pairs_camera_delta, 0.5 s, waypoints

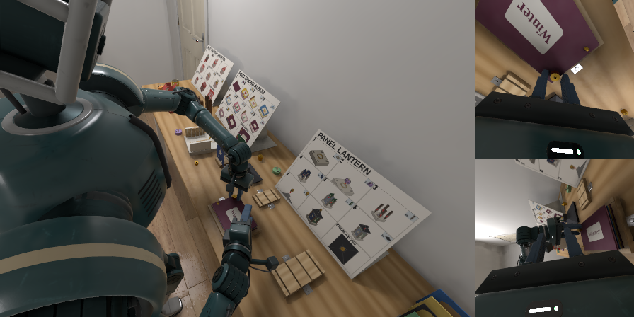R 30 164 644, 22 -47 85, 5 88 47, 36. L -11 141 849, -8 75 66, -87 -38 32, 26. Base. Camera 714, 7 -75 -66

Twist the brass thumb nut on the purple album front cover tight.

R: position x=+0 y=+0 z=+0 | L: position x=+0 y=+0 z=+0 rotation rx=+0.0 ry=-0.1 rz=+0.0 grip=-17 | base forward=+0 left=+0 turn_left=+0.0
